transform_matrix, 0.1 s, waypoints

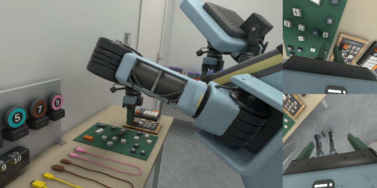R 331 -156 233, 0 0 -100, 0 -100 0, 110. L 521 146 52, 0 0 -100, 48 -88 0, 25. Base. Camera -35 717 398, 64 -72 -27, -73 -68 10
right matrix: 1.000 0.000 0.000 0.331 0.000 -1.000 0.001 -0.156 0.000 -0.001 -1.000 0.233; gripper: 0.110
left matrix: 0.879 0.476 -0.003 0.521 0.476 -0.879 -0.002 0.146 -0.003 0.000 -1.000 0.052; gripper: 0.025
base: 0.000 0.000 0.000

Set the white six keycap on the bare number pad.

right matrix: 1.000 0.000 0.000 0.331 0.000 -1.000 0.000 -0.156 0.000 0.000 -1.000 0.233
left matrix: 0.847 0.531 -0.001 0.522 0.531 -0.847 -0.003 0.222 -0.003 0.002 -1.000 0.051
base: 0.000 -0.001 0.000
